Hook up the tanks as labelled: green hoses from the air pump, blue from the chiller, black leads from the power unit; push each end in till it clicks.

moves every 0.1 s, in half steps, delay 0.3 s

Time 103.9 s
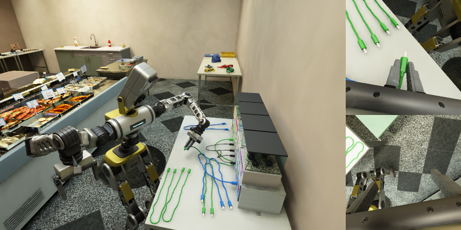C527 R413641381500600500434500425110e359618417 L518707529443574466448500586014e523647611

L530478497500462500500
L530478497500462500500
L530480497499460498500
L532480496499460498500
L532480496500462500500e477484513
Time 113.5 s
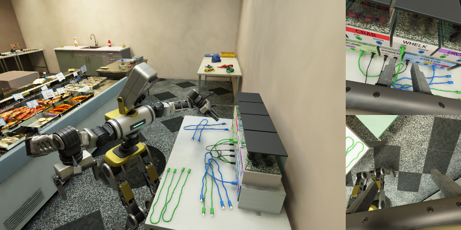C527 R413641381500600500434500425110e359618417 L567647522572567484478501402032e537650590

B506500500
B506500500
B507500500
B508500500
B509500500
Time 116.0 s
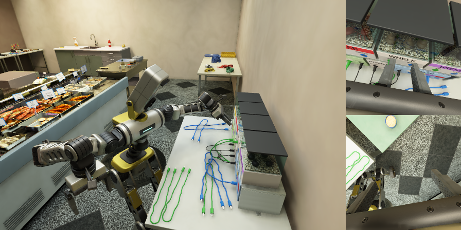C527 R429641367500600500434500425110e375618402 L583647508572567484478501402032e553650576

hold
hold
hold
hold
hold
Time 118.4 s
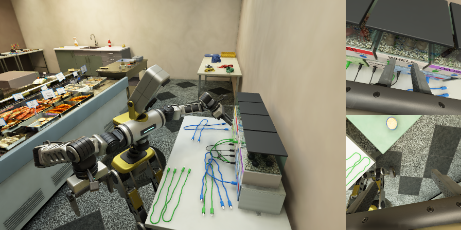C527 R432641366500600500434500424110e377618401 L584647509573567485479501402032e554650575

R503500501 B500500567
B500500571
B500500572
B500500570
B500500564
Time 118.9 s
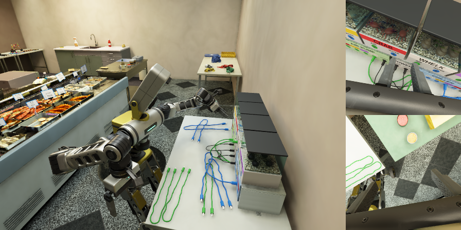C527 R465641367500600500453500412110e404618389 L580647542574567502502501400032e536650600

B500500554
B500500542
B500500527
R499500498 L501500497 B500500512
R496500497 L503500496
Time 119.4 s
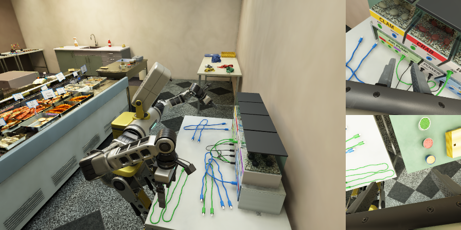C527 R496641376500600500474500403110e432618384 L570647572572567518524501403032e513650619

hold
hold
hold
L506506510e485492511
L512514525e465488524
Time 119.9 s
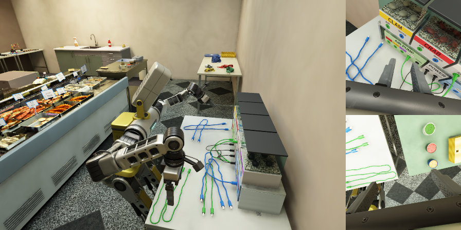C527 R498641377500600500476500403110e434619384 L569647574571567520526501403032e512650620

L521530546e444492536
L528546562498502501500e428490539
L535556574499502503500
L537558578499502503500
L537562578499502503500
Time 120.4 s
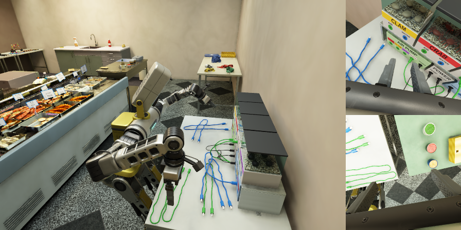C527 R498641377500600500476500403110e434619384 L574653582571568519525501403032e501648627

L537562578499502503500
L536564576499502503500
L536564576499502503500
L536566576499504503500
L536566576497502504500
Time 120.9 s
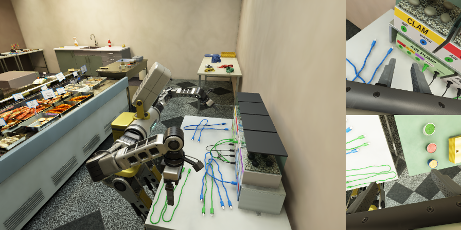C527 R498641377500600500476500403110e434619384 L583668601570570518524501403032e488644632

L535566574497502504500
L537568573
L537570573499502503500
L536570572499502503500
L535572570499502503500
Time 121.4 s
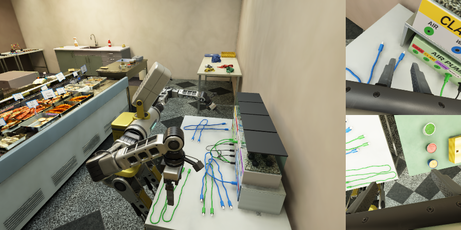C527 R498641377500600500476500403110e434619384 L593685621568572515522500402032e486643633

L534572568499502503500
L530574561
L527570551
L517556534
L510538517
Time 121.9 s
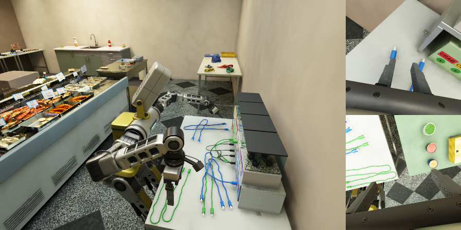C527 R498641377500600500476500403110e434619384 L602704641566574513520500402032e494651630

L503516505500502500500
L502504499
hold
hold
hold
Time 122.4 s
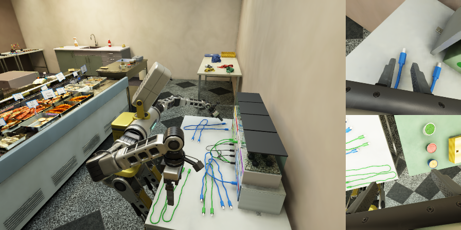C527 R498641377500600500476500403110e434619384 L605715647566574513519500402032e500659626

hold
hold
L501500497
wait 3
L511510503
L522522506
L530542508
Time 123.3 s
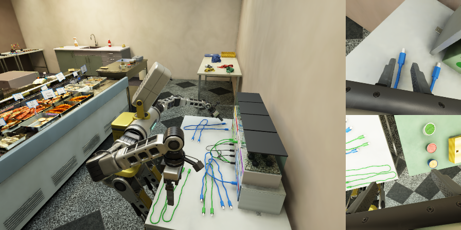C527 R498641377500600500476500403110e434619384 L606715647566574513519500402032e500659626

L531554510501500502500
L522550506
L510536501
L501518502500500500500
hold
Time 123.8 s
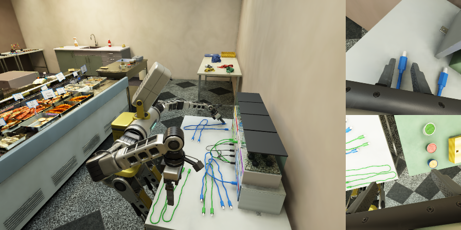C527 R498641377500600500476500403110e434619384 L611723648566574513519500402032e509665619

hold
L500504500500500500468
hold
hold
hold
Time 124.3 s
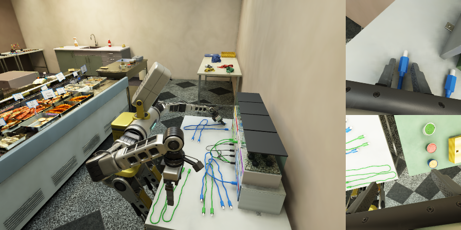C527 R498641377500600500476500403110e434619384 L612727649566574513519500402032e512668616

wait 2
L500490496
L499472489
L490444471500502500500
L479428447500506500500
L470428427500510500500
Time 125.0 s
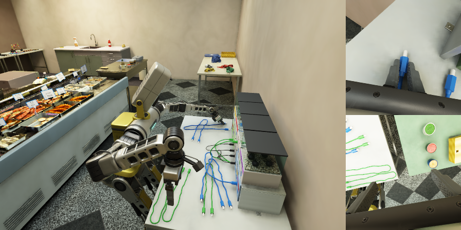C527 R498641377500600500476500403110e434619384 L612726648565575513519500402016e510666618

L468436415498512501500
L468444406498512501500
L467446401500514500500
L466450400500514500500
L468454399498514501500
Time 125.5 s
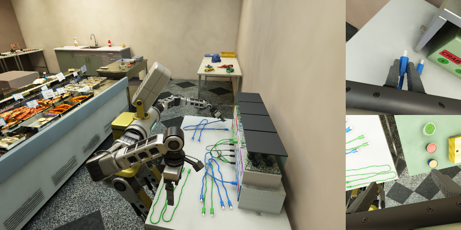C527 R498641377500600500476500403110e434619384 L607710634566574509513500401016e499657627

L469458396498514501500
L469460396498514501500
L471464395500512500500
L472466394500512500500
L476468392500514500500
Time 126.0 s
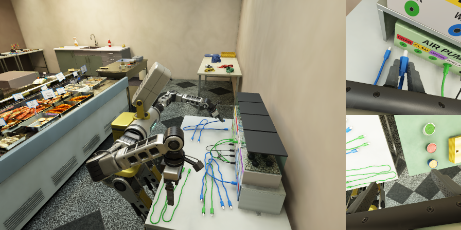C527 R498641377500600500476500403110e434619384 L598697607567574500500500400016e493650630

L477472389498514501500e533512486
L481474389498514501500e545518477
L484478387500512500500
L492484388501512502500
L503490391500510500500
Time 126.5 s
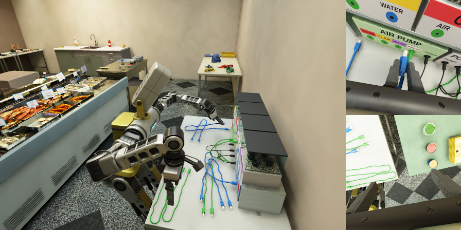C527 R498641377500600500476500403110e434619384 L589687575566574491487500401016e500653627

L519498407500506500500
L531506429500504500500
L534510458
L530508481
L518504495
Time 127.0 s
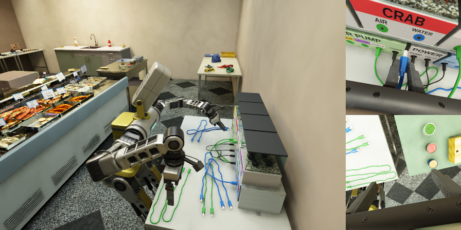C527 R498641377500600500476500403110e434619384 L589684550565574486479500402016e515660616

hold
L500500500
hold
hold
hold
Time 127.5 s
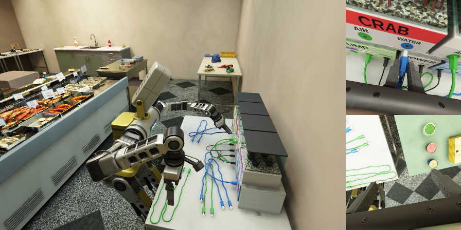C527 R498641377500600500476500403110e434619384 L595686544565574486478500402016e520663610

hold
hold
hold
L504500500
L509500500
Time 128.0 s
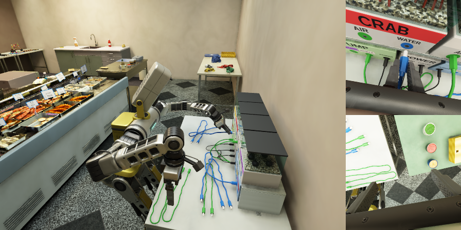C527 R498641377500600500476500403110e434619384 L595686544565574486478500402016e520663610

L516500496
L522500494
L527500494499500498500
L527500494500500496500
L532500496499500494500
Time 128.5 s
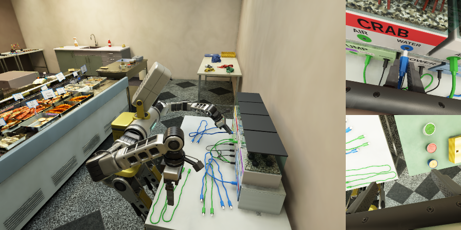C527 R498641377500600500476500403110e434619384 L597686544565574486478500402016e521663609

L538500495498498492500
L540500494498498492500
L546500492497500490500
R508504498 L543500492
L506506499500500500500
